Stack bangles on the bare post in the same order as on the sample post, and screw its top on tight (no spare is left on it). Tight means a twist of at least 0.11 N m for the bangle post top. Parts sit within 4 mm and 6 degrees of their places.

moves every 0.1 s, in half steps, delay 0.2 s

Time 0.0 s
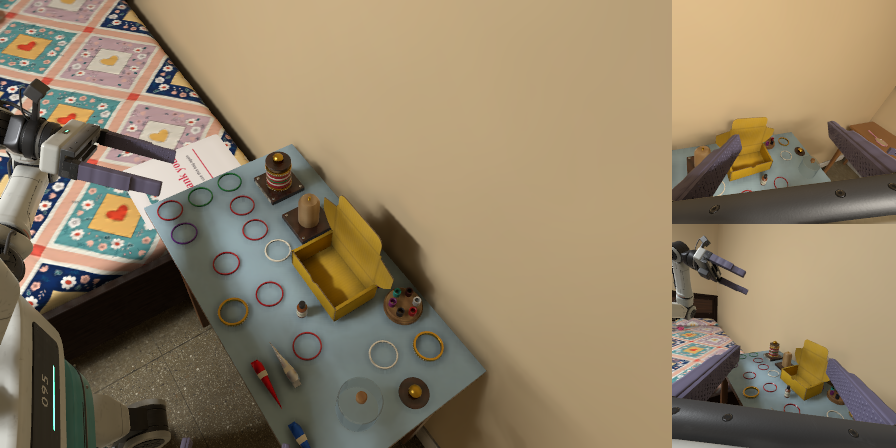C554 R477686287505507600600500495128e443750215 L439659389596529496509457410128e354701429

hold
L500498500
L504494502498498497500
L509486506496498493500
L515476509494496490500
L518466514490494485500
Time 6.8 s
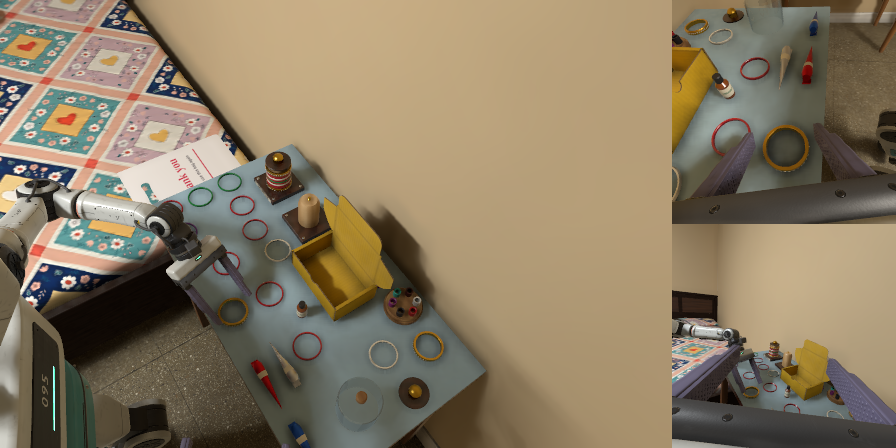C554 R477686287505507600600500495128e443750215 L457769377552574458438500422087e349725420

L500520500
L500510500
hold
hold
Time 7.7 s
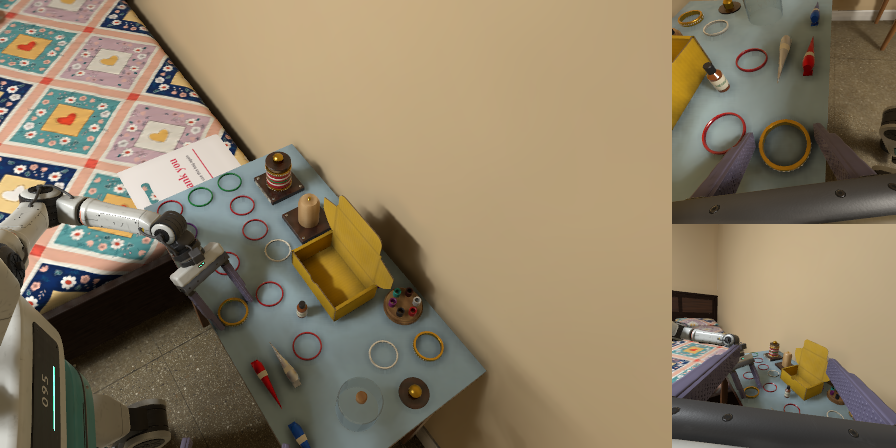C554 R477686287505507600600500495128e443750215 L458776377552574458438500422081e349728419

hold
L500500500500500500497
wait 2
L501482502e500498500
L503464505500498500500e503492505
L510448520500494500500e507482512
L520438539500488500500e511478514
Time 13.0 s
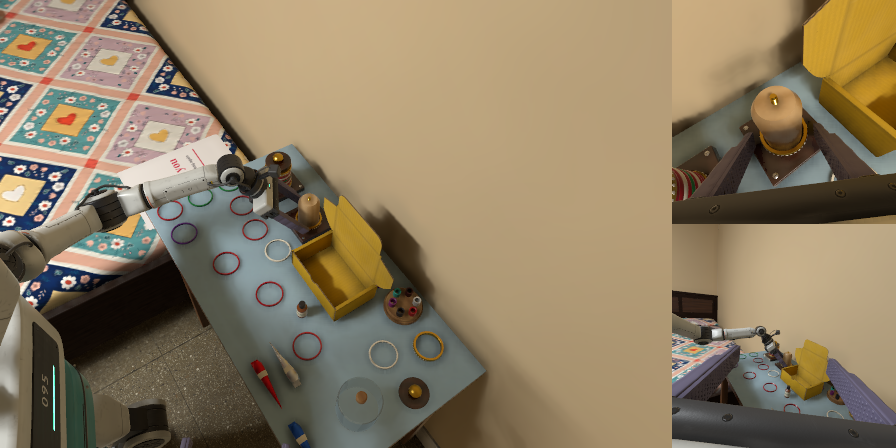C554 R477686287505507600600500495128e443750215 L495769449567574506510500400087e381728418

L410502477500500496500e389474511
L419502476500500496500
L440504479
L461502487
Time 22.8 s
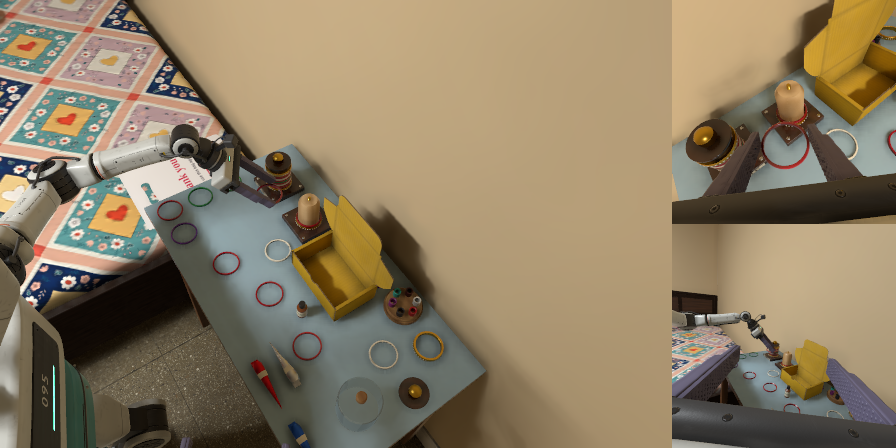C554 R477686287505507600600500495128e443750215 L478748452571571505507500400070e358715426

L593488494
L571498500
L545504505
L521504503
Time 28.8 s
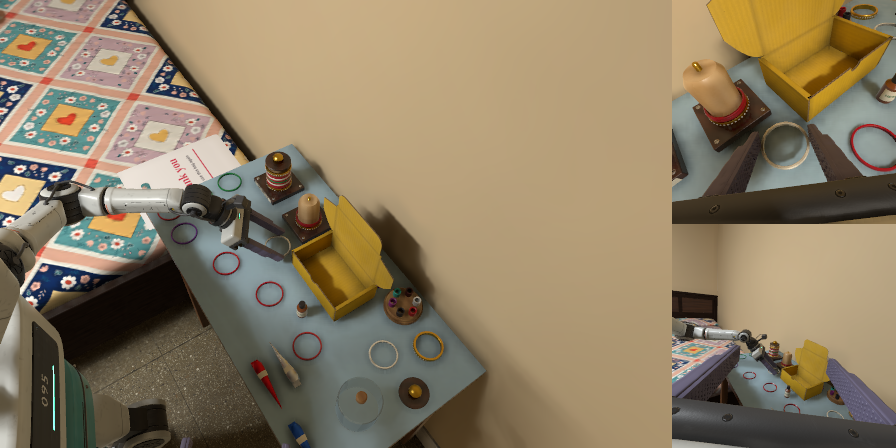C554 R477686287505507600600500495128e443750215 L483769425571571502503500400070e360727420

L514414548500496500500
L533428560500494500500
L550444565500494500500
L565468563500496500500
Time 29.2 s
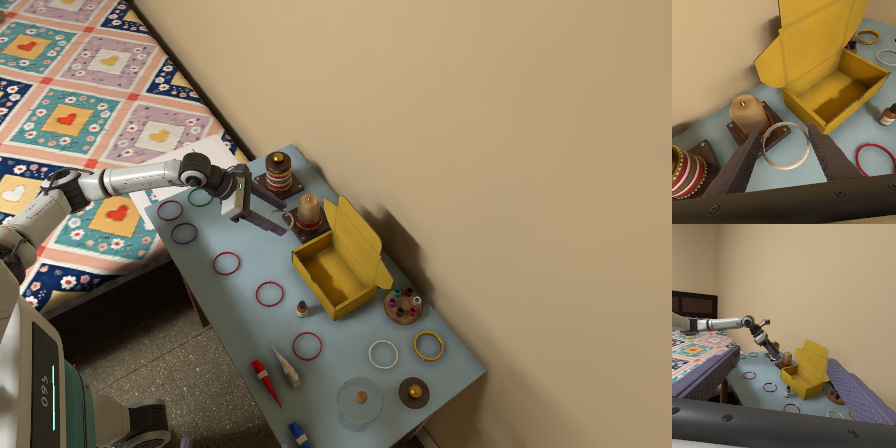C554 R477686287505507600600500495128e443750215 L485750435571571504505500400070e363721424

L570486555500496500500
L558498539
L539504525
L518504514
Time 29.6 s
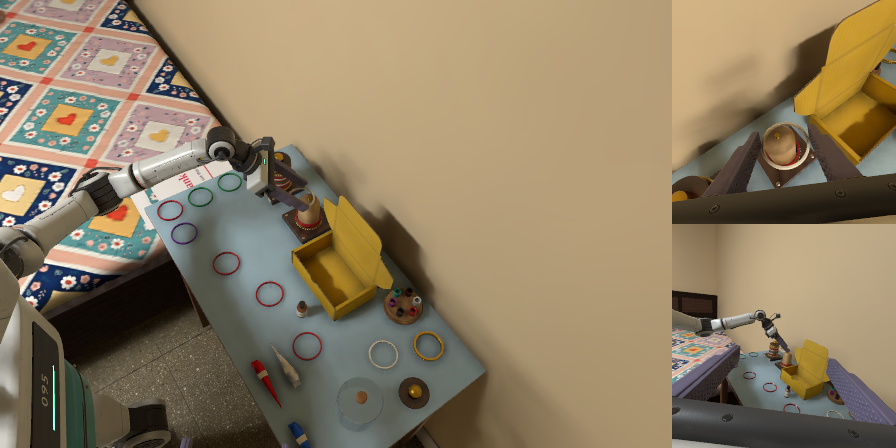C554 R477686287505507600600500495128e443750215 L499744447570571505508499400070e382719422

L506502506502498499500
hold
L500502500502498499500
hold
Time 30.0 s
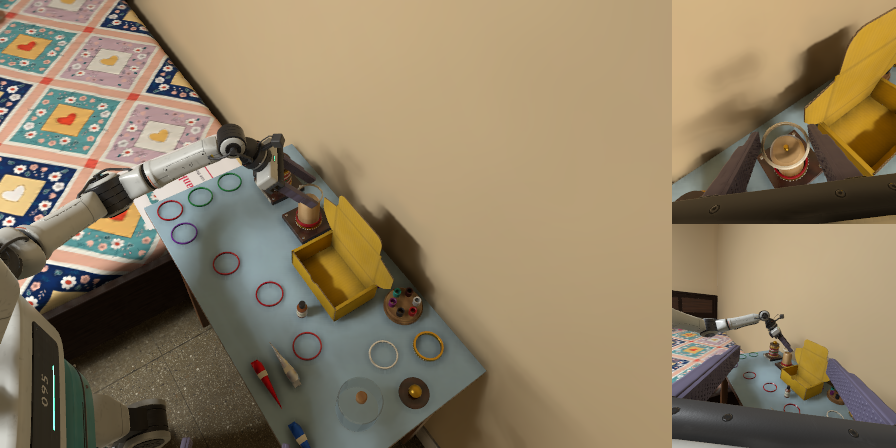C554 R477686287505507600600500495128e443750215 L503744450570571506508500400070e388718421

hold
L500512500
L500526500
L500534500
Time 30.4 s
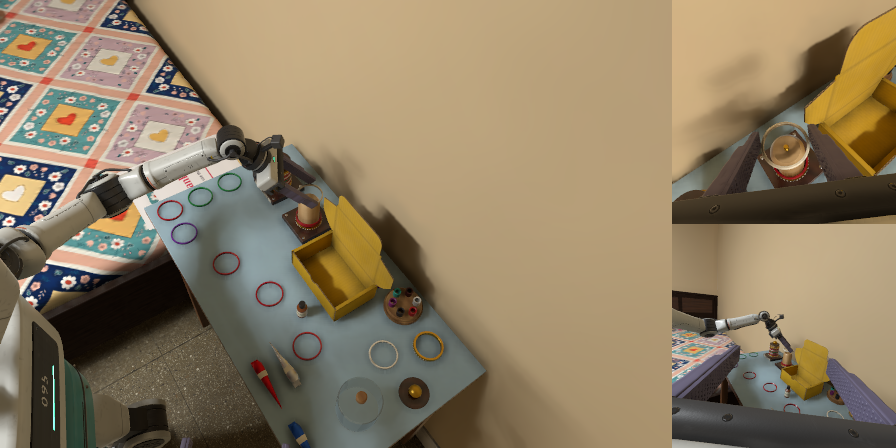C554 R477686287505507600600500495128e443750215 L503745450571570507509500400070e388718421

L500536500
L500540500
L500546500
L500550500
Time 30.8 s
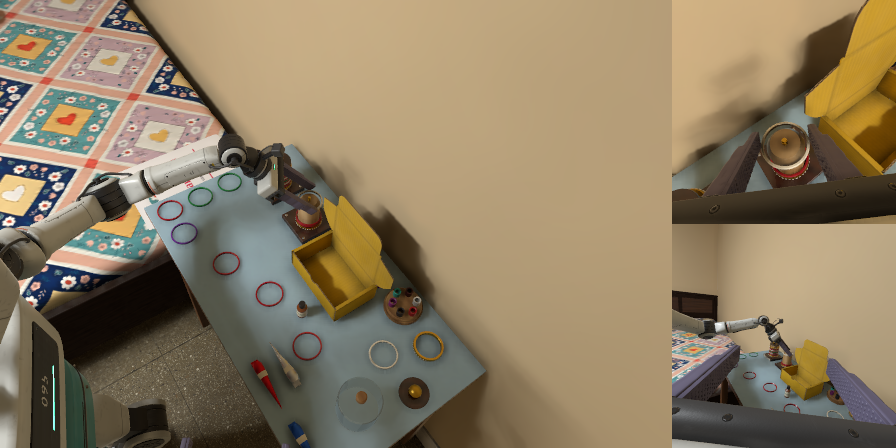C554 R477686287505507600600500495128e443750215 L503752450571571507509500400070e387721420

L499550498
L500540500
L500528500500500500513
L500512500
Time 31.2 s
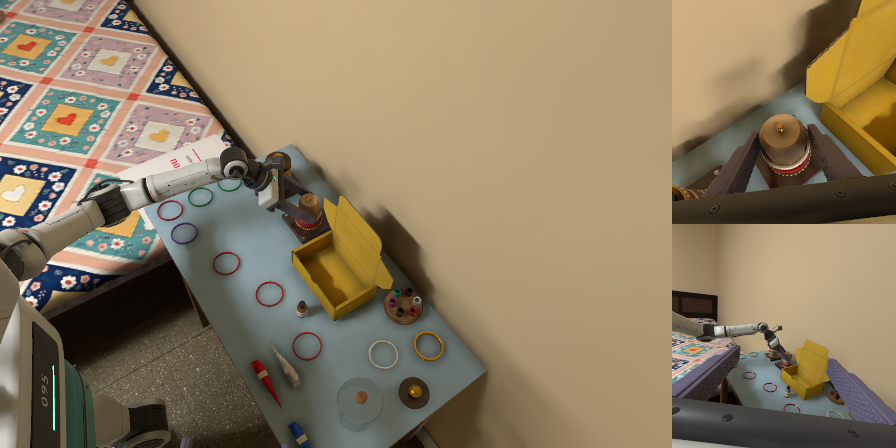C554 R477686287505507600600500495128e443750215 L503763450571571507509500400070e386724418

hold
hold
hold
hold
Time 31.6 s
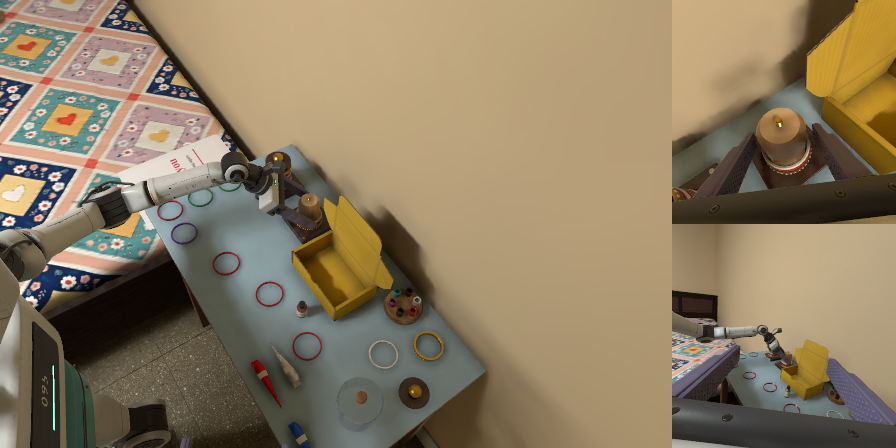C554 R477686287505507600600500495128e443750215 L503765450571571507509500400083e386725418

L483498499e485506502
L465496496e462508507
L443494489
L428492476498502501500
L428494453498504501500
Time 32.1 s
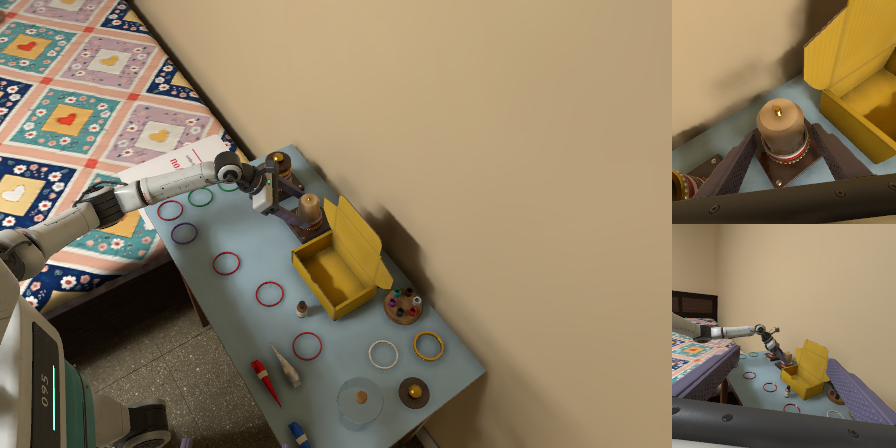C554 R477686287505507600600500495128e443750215 L497765449571571507509501400083e382726419

L440498431500504500500
L462504413499506503500
L481508403499508503500
L491510399498508501500
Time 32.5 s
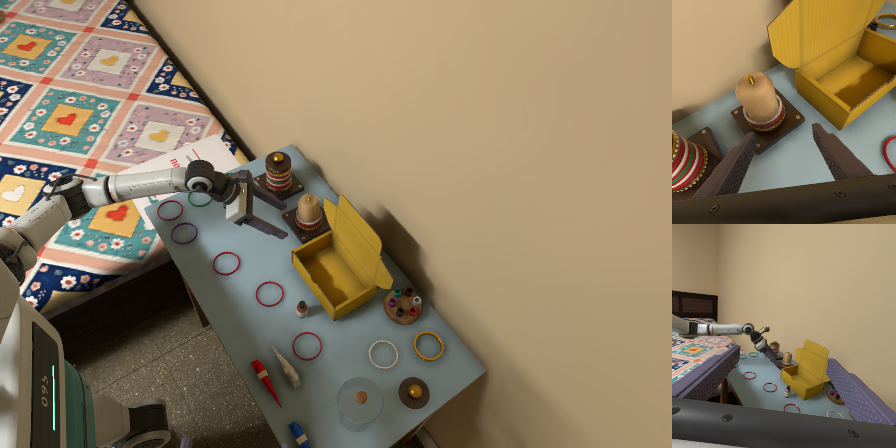C554 R477686287505507600600500495128e443750215 L483764437570571506507501400083e363724422

L494512400498508501500
L495512402498506501500
L495510402498506501500
L494508407499508503500
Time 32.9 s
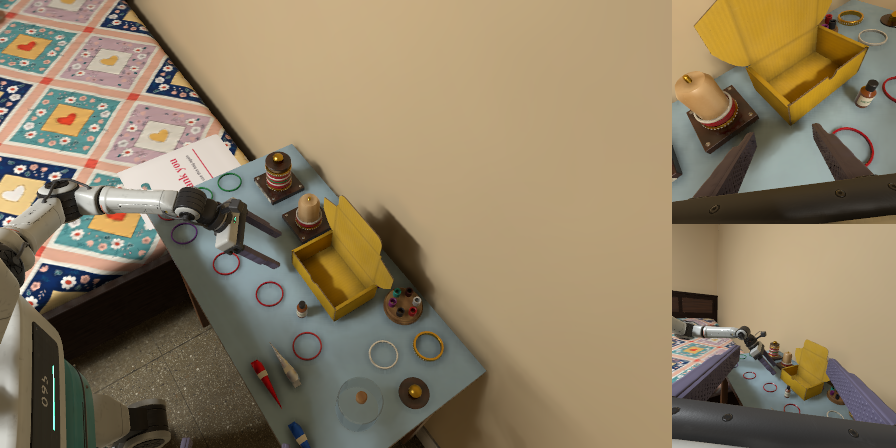C554 R477686287505507600600500495128e443750215 L481766415570572501502500400083e359726421

L496506415
L498506437500504500500
L498504459500504500500
L499504479
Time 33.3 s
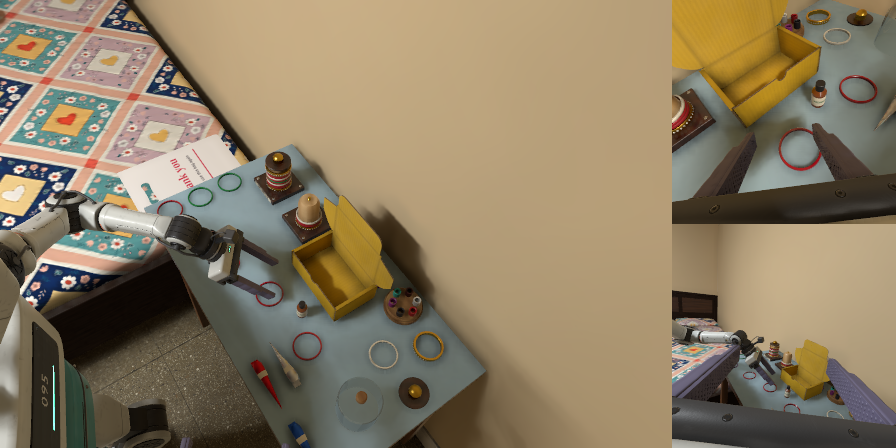C554 R477686287505507600600500495128e443750215 L480768396569572499498500400083e362732418

L501500494
hold
hold
L500516500
L500532500
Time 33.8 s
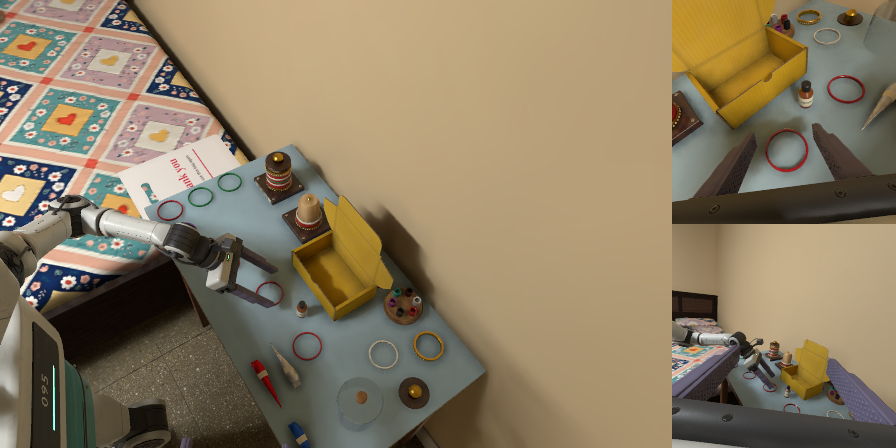C554 R477686287505507600600500495128e443750215 L480768392569572498496500400083e363734416

L500536500
L500528500
L500516500
hold
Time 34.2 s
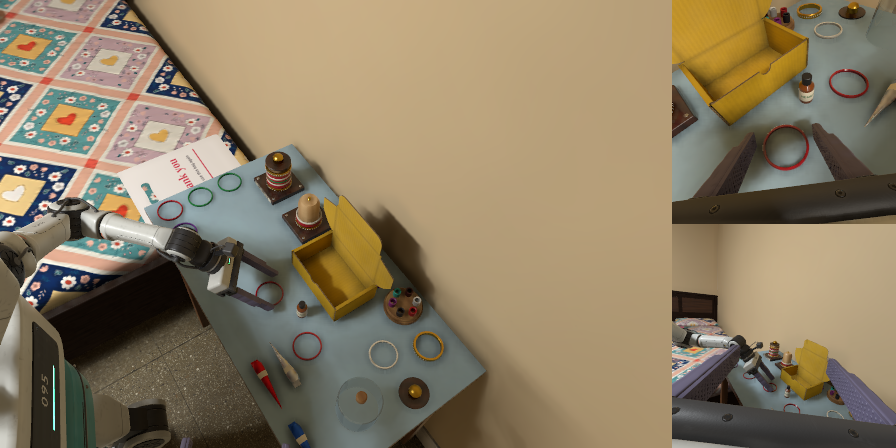C554 R477686287505507600600500495128e443750215 L480773392569572498496500400083e362736415

L500500500
L500500500500500500485
hold
hold
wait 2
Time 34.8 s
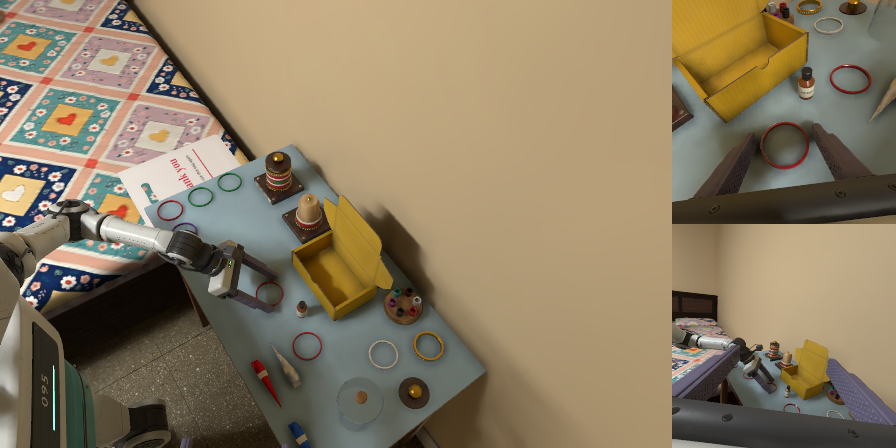C554 R477686287505507600600500495128e443750215 L480775392569572497496500400083e362736415

hold
hold
L500500500500500500497
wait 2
L500480500
L500460504
L502440522500498500500
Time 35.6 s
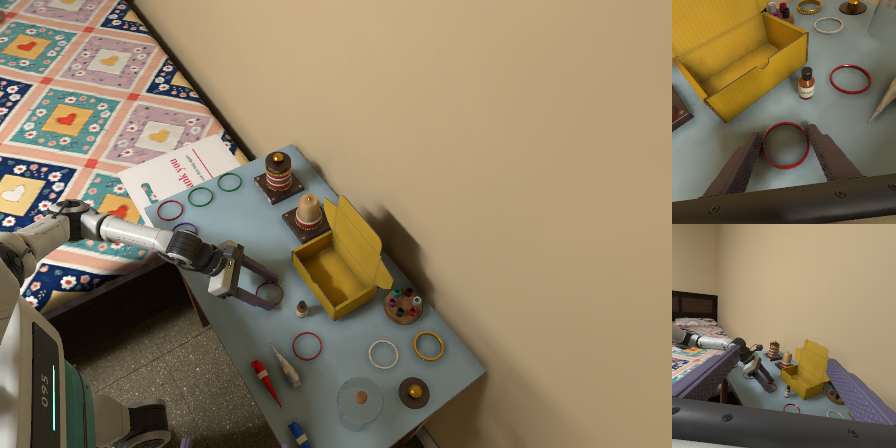C554 R477686287505507600600500495128e443750215 L480775392569572497496500400071e362736415

L502426541
L503428564500496500500
L507438583500494500500
L516444589500494500500
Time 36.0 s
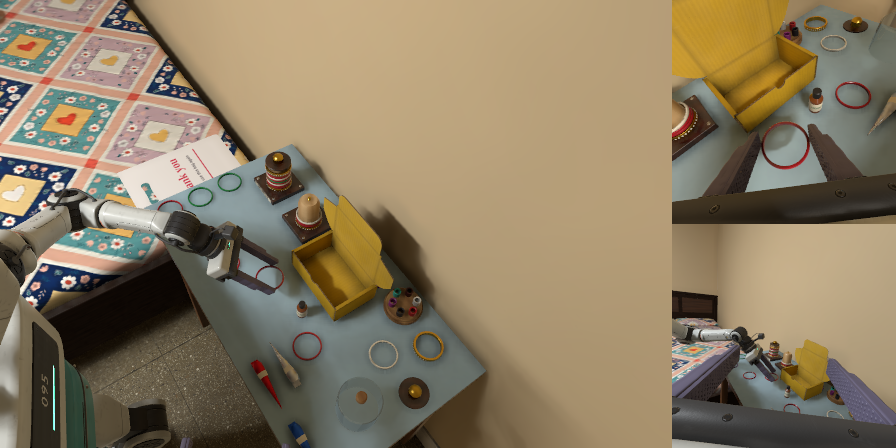C554 R477686287505507600600500495128e443750215 L480761399569572498497500400071e363731418

L521450590500494500500
L528458593500492500500
L535466594500492500500
L546476592500494500500
